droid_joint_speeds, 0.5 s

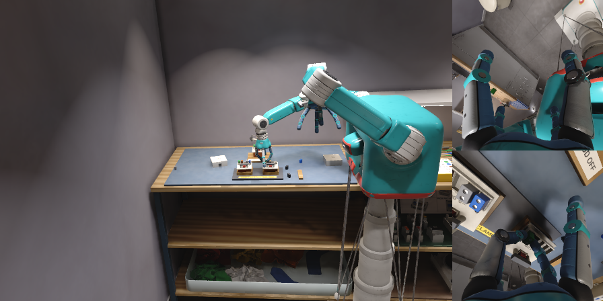R joints 64 66 -76 80 -88 76 27, 490 -417 86, -7 0 -100, -100 1 7, 10, tips 0 -10 122, 81 0 120, 0 14 123, -75 0 122. L joints 125 27 -74 99 -50 115 9, 272 60 426, 1 50 -87, -1 -87 -50, 126, tips 0 73 123, 73 0 123, 0 -73 123, -73 0 123. Torso joints 534. Base. Camera 445 1368 864, 13 -92 -37, -99 -11 -7

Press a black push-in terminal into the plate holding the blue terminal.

[0.05, 0.06, 0.02, 0.09, 0.02, 0.06, -0.09, 0.84, 0.000, -0.015, 0.003, 0.020, 0.000, -0.016, 0.000, 0.010, 0.001, -0.026, 0.000, -0.015, 0.00, 0.00, 0.00, 0.00, 0.00, 0.00, 0.00, 0.00, 0.000, 0.000, 0.000, 0.000, 0.000, 0.000, 0.000, 0.000, 0.000, 0.000, 0.000, 0.000, 0.000, 0.000, 0.000, 0.000]
